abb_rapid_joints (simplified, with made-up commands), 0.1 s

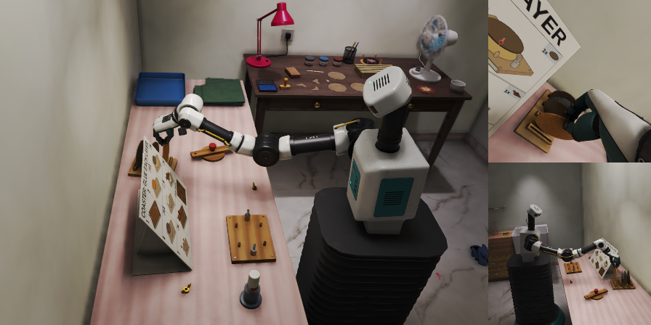R joints 72 7 50 -7 -75 -8, 740 -355 164, 2 -26 -97, 100 -5 4, 0, tips 16 41 124, 25 53 126, 7 53 125, -10 42 56, -22 42 51. Torso joints 249. Base. Camera 533 951 1079, -7 -79 -61, -100 2 8
MoveAbsJ [71.9,7.3,49.9,-7.4,-74.8,-8.1], v10, fine, tool0;
g_MoveTo 0.0;
Set_thumb [15.6,41.5,123.8];
Set_index [24.6,52.7,125.6];
Set_middle [6.7,52.8,125.2];
Set_ring [-10.2,42.2,55.8];
Set_little [-22.2,42.0,51.1];
Set_torso [249.0];
Set_base [0.0,0.0,0.0];

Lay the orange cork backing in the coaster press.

MoveAbsJ [77.1,7.3,48.2,-7.4,-78.5,-9.0], v300, fine, tool0;
Set_thumb [21.4,81.7,98.7];
Set_index [18.1,30.3,114.1];
Set_middle [4.0,32.2,111.9];
Set_ring [-10.6,42.5,55.5];
Set_little [-21.9,42.2,50.7];
